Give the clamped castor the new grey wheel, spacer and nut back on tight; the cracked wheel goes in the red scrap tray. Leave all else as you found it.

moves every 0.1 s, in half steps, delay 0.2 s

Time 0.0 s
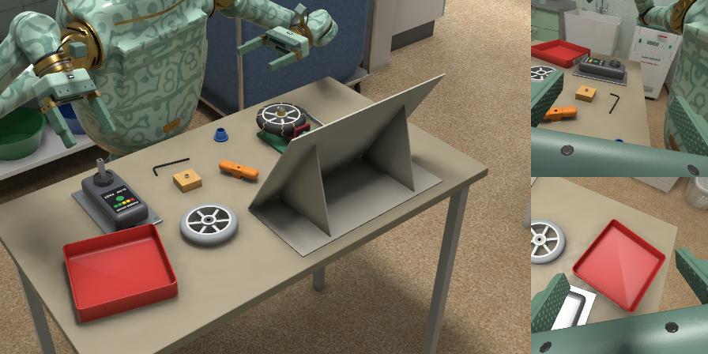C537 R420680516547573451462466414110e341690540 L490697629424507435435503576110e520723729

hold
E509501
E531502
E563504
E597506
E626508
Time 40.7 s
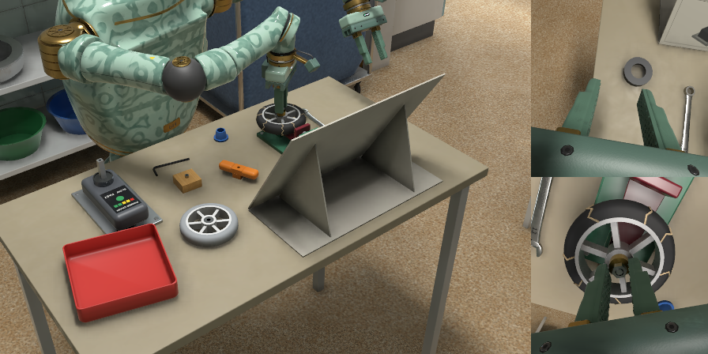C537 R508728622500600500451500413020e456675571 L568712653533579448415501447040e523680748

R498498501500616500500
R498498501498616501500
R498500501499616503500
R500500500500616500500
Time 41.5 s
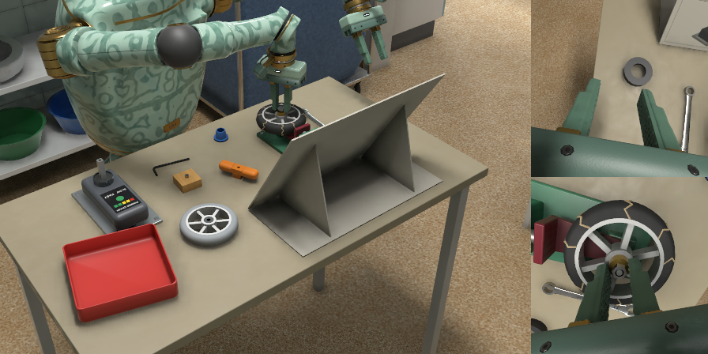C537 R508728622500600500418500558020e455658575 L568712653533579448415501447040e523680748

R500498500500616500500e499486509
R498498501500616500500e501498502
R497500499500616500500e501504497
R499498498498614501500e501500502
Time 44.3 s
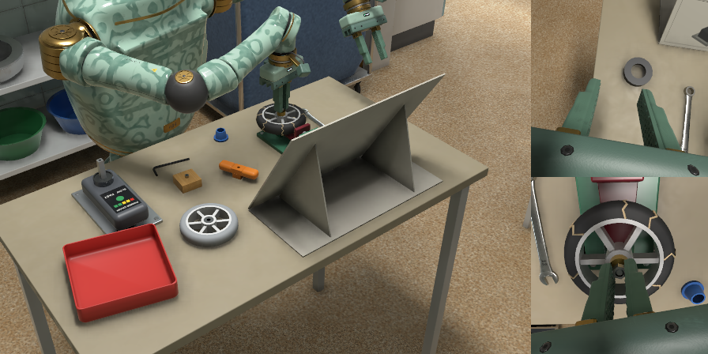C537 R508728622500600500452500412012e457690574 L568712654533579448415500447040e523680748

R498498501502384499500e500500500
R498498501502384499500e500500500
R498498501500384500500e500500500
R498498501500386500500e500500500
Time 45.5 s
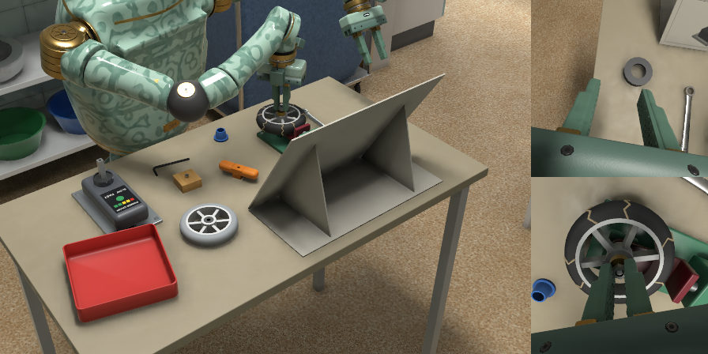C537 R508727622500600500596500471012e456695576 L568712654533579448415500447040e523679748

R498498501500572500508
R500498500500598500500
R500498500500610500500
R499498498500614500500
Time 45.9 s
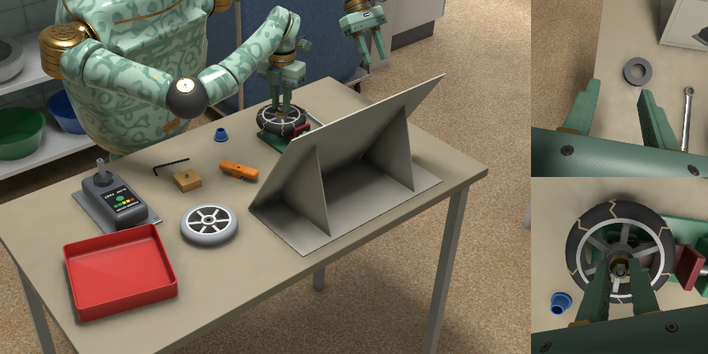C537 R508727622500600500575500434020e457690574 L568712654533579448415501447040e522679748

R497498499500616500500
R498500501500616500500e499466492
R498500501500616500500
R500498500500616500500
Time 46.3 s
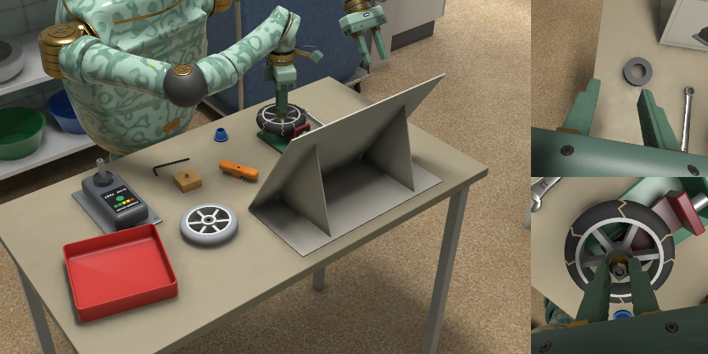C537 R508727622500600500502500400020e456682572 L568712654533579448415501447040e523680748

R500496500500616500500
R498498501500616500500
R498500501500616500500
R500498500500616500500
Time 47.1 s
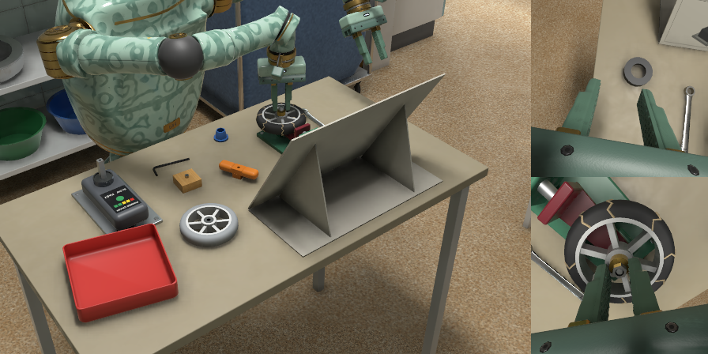C537 R508727622500600501400500509020e455664573 L568712654533579448415501447040e523680748

R498498501498616501500
R498498501500614500500
R499498498500616500500e497470516
R499498498500616500500e498486507
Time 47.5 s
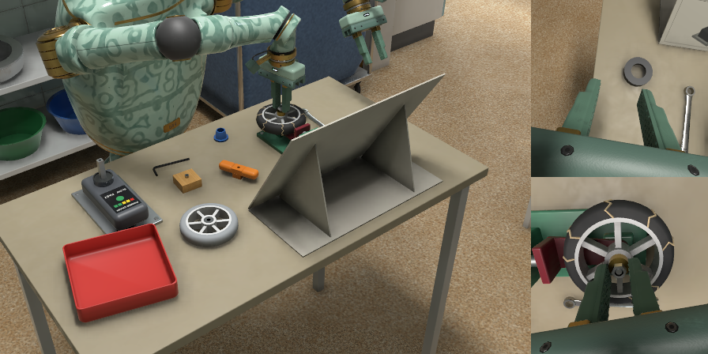C537 R508727622500600500440500580020e454656576 L568712654533579448415500447040e523680748

R498500501500616500500e500500500
R498500501500616500500e501506496
R498498501500614500500e501498502
R500500500500604500500e500500500
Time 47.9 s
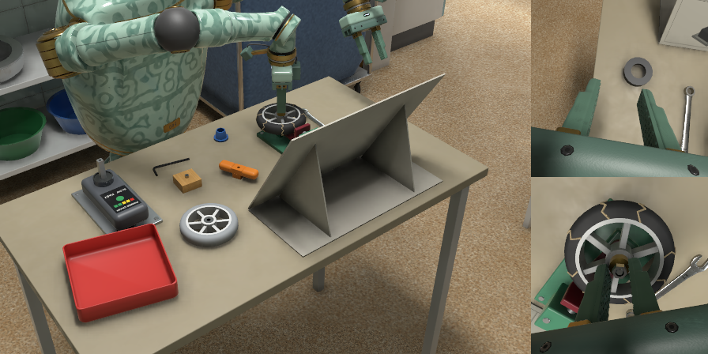C537 R508727622500600500519500598020e454654577 L568712654533579448415501447040e523679748

R500498500498588501500e498498501
R498500501500554500500
R498498501500516500480
R498500501500468500500
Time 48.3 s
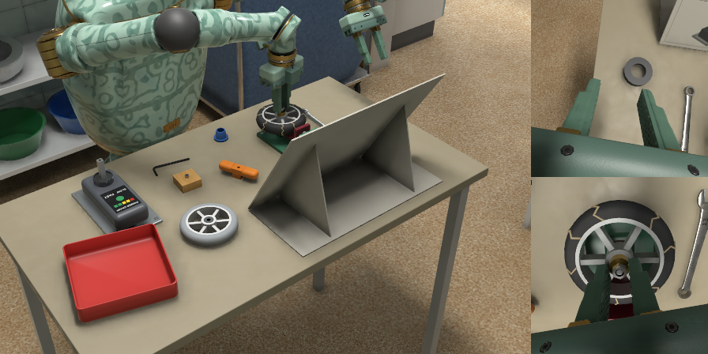C537 R508727622500600500572500569020e454653577 L568712654533579448415501447040e522679748

R500498500500430500500
R500498500502404499500
R500498500502390499500
R500498500500384500500
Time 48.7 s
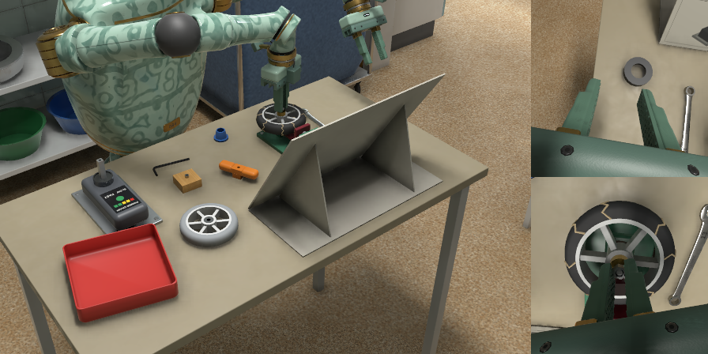C537 R508727622500600500538500592012e455658575 L568712654533579448415500447040e522679748

R500498500500384500500
R500498500502386499500
R500498500502384499500
R501498502502384499500
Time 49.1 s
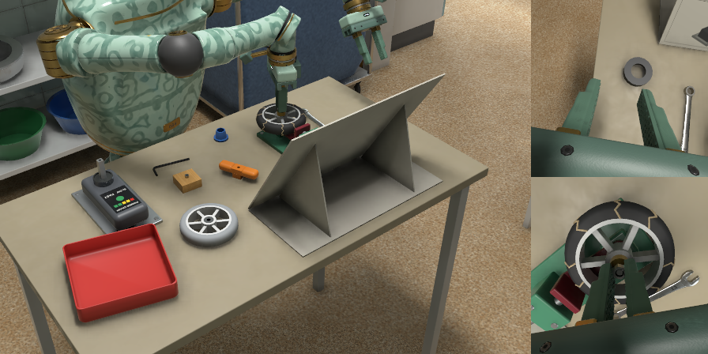C537 R508727622500600500457500590012e456667572 L568712654533579448415500447040e522679748

R499498503502384499500
R499498503502384499500
R499498503502384499500
R499498503502384499500
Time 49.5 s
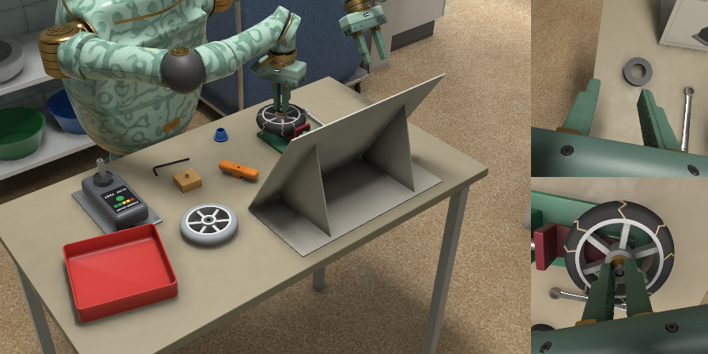C537 R508727622500600500408500539012e456674571 L568712653533579448415500447040e522679748

R499498503502384499500
R499498503502384499500e503546509
R499498503502384499500
R499498503502384499500
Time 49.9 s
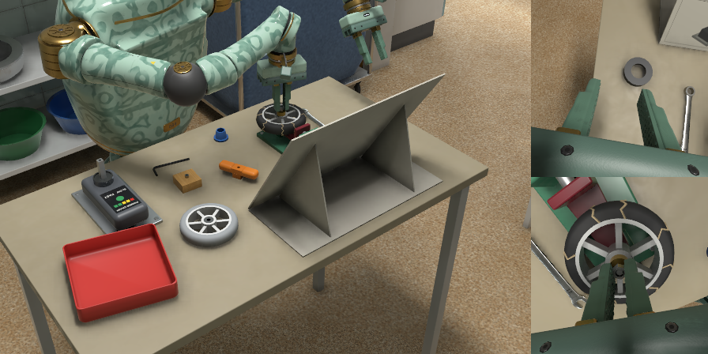C537 R508727622500600500410500457012e456682572 L568712654533579448415500447040e522679748

R499498503502384499500
R499498503502384499500e501522508
R499498503502384499500e499508503
R498498501502384499500e500500500
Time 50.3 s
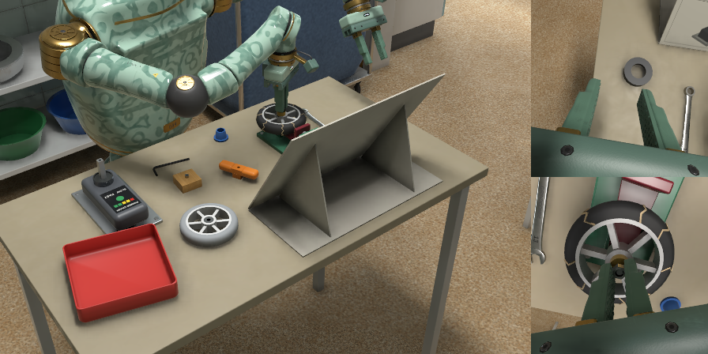C537 R508727622500600500481500402012e457691575 L568712653533579448415500447040e523680748

R498498501502384499500e499498498
R498498501500384500500e500498500
R498498501500386500500
R498498501500396500500
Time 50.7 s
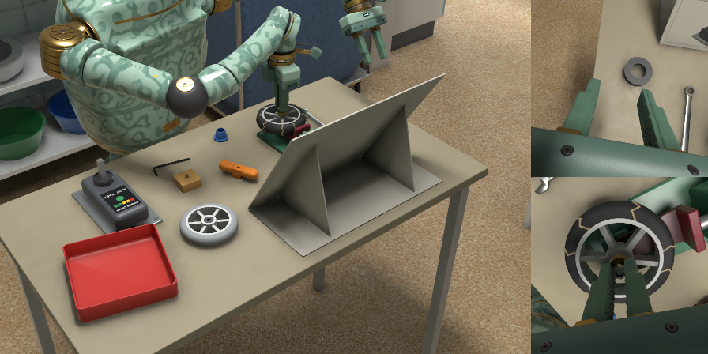C537 R508727622500600500560500420012e457691575 L568712654533579448415500447040e522679748

R498498501502412499500
R498498501502446499500 L498498501
R498498501500480500500
hold
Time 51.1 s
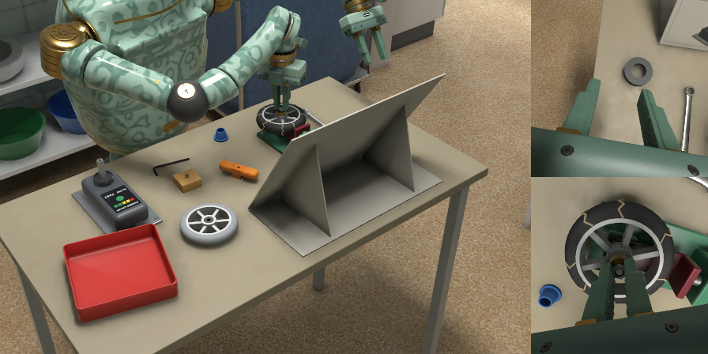C537 R508727622500600500595500469012e456696577 L568712654533579448415500447040e522679748

hold
R498498501500534500510
R498498501500572500508
R500498500500598500500
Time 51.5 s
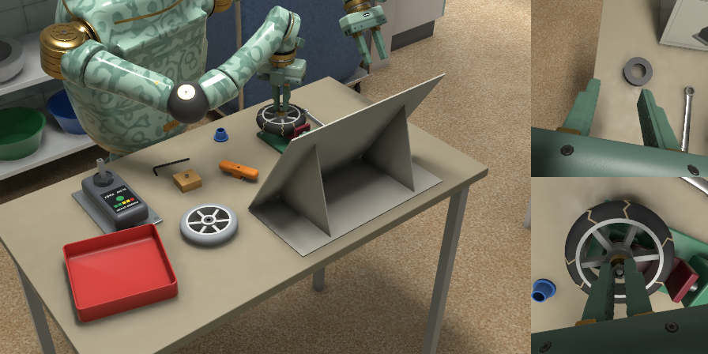C537 R508727622500600500593500463021e456695576 L568712654533579448415500447040e522679748

R500498500501610502500
R500498500501616502500
R497498499500616500500
R498498501498616501500
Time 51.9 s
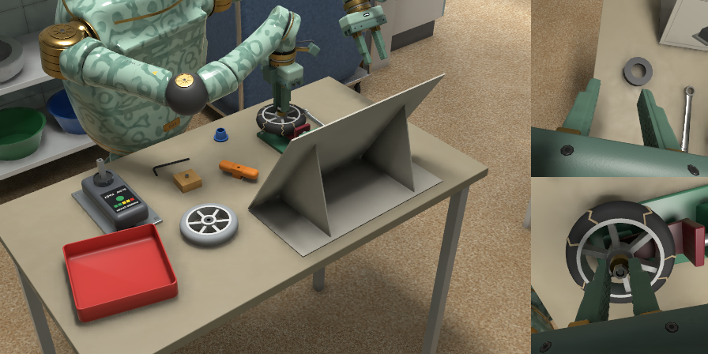C537 R508727622500600500542501409020e457687573 L568712654533579448415500447040e522679748

R498498501498616501500
R500500500500616500500
R499500498500616500500
R499498498500616500500
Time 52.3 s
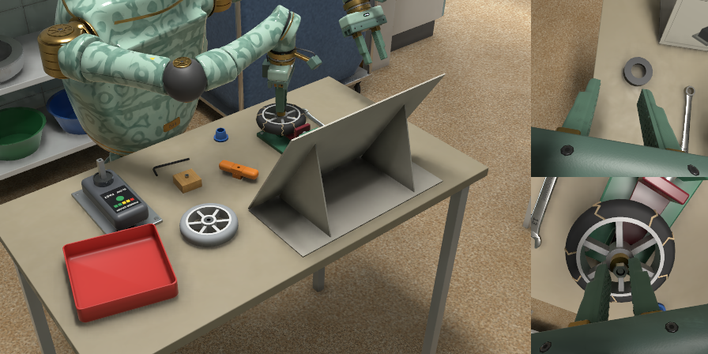C537 R508727622500600500460500408020e456677572 L568712654533579448415500447040e522679748

R498498501500614500500
R498498501500614500500
R498498501498616501500
R498498501498616501500
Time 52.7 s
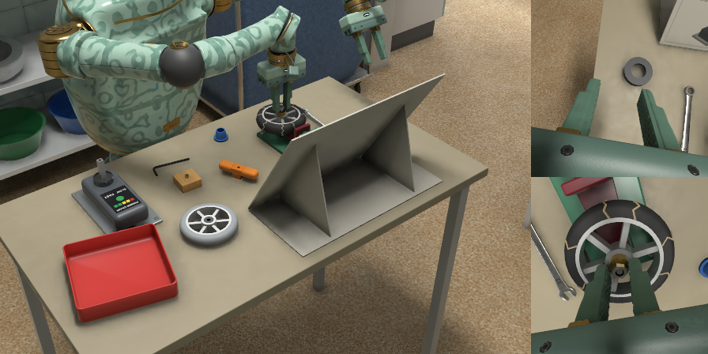C537 R508727622500600500409500458020e456671571 L568712654533579448415500447040e522679748

R500498500500616500500
R500498500500616500500
R498498501500616500500
R498498501500616500500
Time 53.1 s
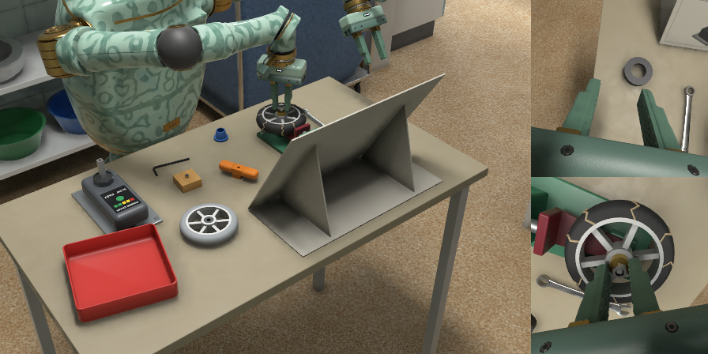C537 R508727622500600500413500549020e455660574 L568712654533579448415501447040e522679748

R498498501500616500500e496472512
R498500501500616500500e498488505
R498500501500616500500e499494503
R500498500500616500500e500500500
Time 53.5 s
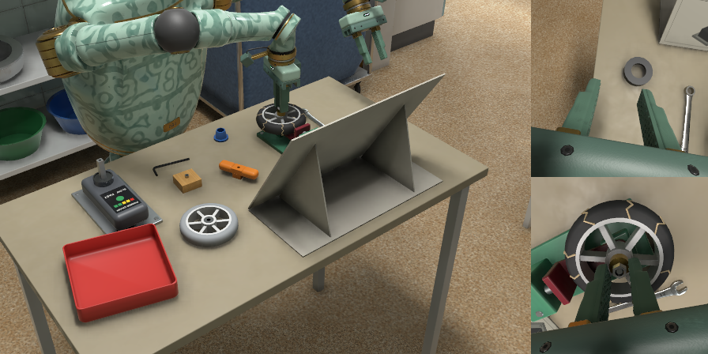C537 R508727622500600500478500598020e454654577 L568712654533579448415500447040e522680748

R500498500500614500500e500500500
R500500500500604500500e499502498
R498498501498588501500
R498498501500552500500
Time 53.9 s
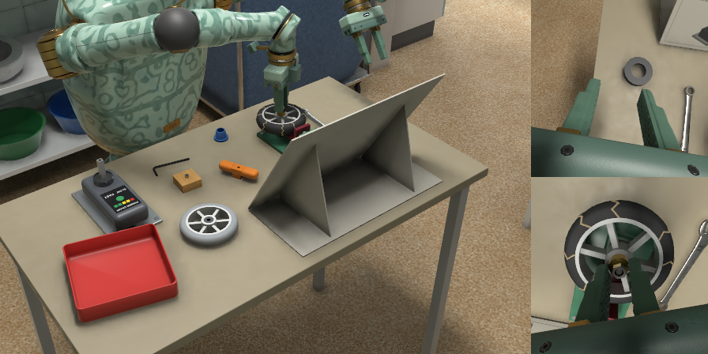C537 R508727622500600500555500583020e454654577 L568712654533579448415501447040e522680748

R498498501500514500480
R500500500500468500500
R498500501500430500500
R498500501502404499500
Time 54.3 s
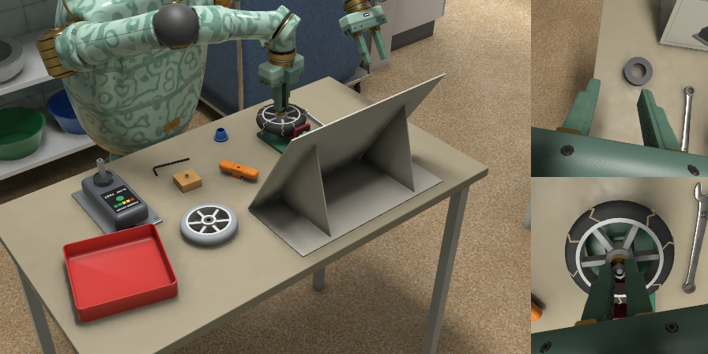C537 R508727622500600500566500575012e454653578 L568712654533579448415500447040e522679748

R498500501502390499500
R500500500500384500500
R500500500500384500500
R500500500500384500500
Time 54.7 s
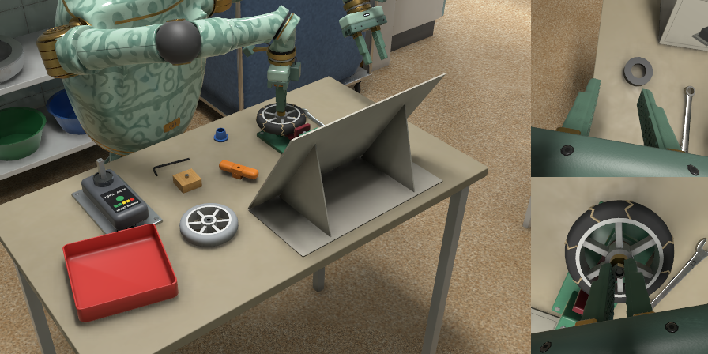C537 R508727622500600500498500600012e455661574 L568712654533579448415500447040e522679748

R498500501500384500500
R498500501502384499500
R499500503503384501500
R499498503500384500500
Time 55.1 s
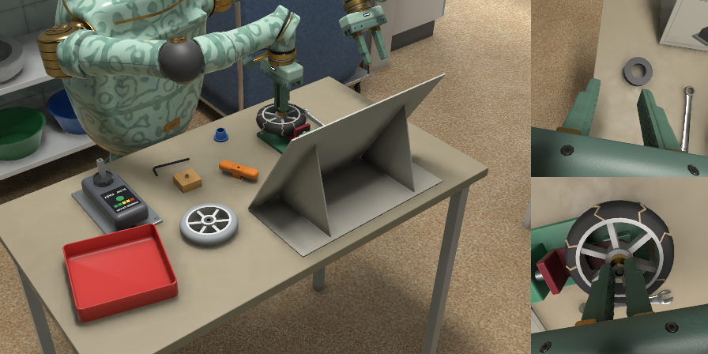C537 R508727622500600500424500565012e456670571 L568712654533579448415500447040e522679748

R499498503500384500500
R499498503502384499500e503550503
R499498503502384499500
R499498503502384499500
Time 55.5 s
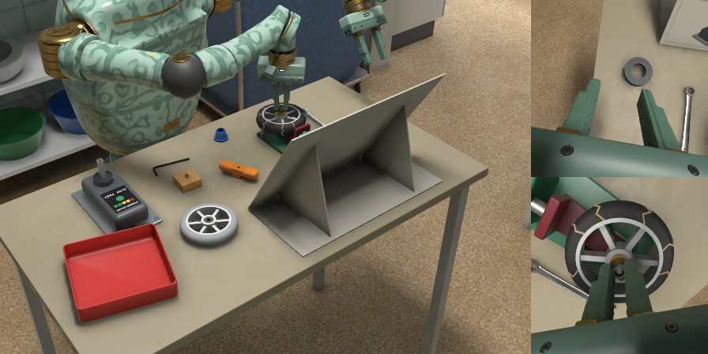C537 R508727622500600500401500488012e456680572 L568712654533579448415500447040e522680748

R499498503502384499500
R499498503502384499500
R499498503502384499500
R499498503502384499500
